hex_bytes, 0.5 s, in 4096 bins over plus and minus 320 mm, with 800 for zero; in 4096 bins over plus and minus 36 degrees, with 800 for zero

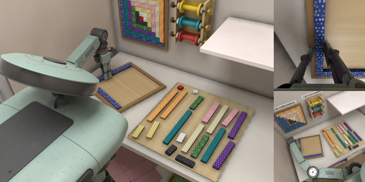R -232 904 1281, 0 100 0, 61 0 -79, 34. Base. Camera 939, -4 63 78, 100 6 0

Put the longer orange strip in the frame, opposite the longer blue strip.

86690B74080F7FF794B7E800800800
